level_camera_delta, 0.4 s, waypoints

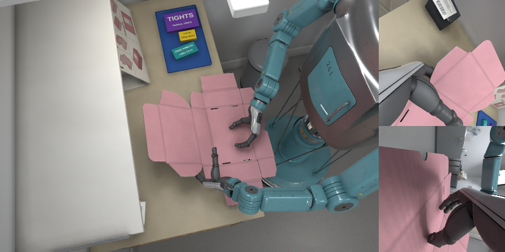R 159 1117 377, -75 60 -27, 28 -7 -96, 61, tips 12 8 124, 20 83 125, 4 85 125. L 28 1016 259, -31 13 94, 59 -75 30, 96, tips 15 12 123, 21 -108 123, 4 -108 125. Base. Camera 1135, -2 94 35, 100 2 0

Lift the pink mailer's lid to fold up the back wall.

R501512502501500497498t514505500i504503500m500500500 L554478514492517524500t500500500i500514504m500502500 B500500500
